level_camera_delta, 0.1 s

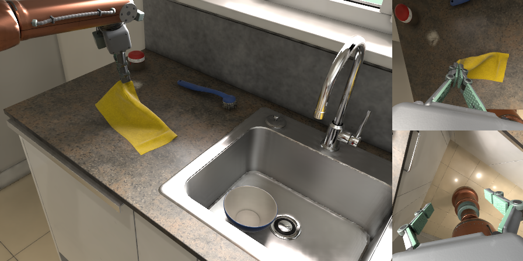R 65 430 17, 0 100 0, 9 0 -100, 138. L -190 528 945, 6 96 27, 46 21 -86, 1. Camera 1580, 2 61 79, 100 -4 0

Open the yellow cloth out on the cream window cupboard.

R500500500 L494526516499481488499
